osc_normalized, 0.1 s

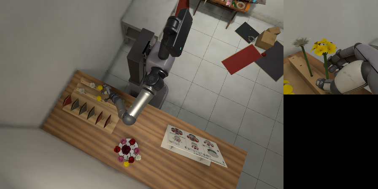R -323 -314 86, -80 -30 -52, -42 90 14, 22, tips 13 22 104, 18 56 105, 3 57 105, -10 57 102. Base. Camera 130 -488 1427, -9 21 -97, 90 44 1

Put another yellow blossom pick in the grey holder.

[0.003, -0.006, 0.000, 0.000, 0.000, 0.000, 0.46, 0.000, 0.000, 0.000, 0.000, 0.000, 0.000, 0.000, 0.000, 0.000, 0.000, 0.000, 0.000, 0.000, 0.000, 0.000]
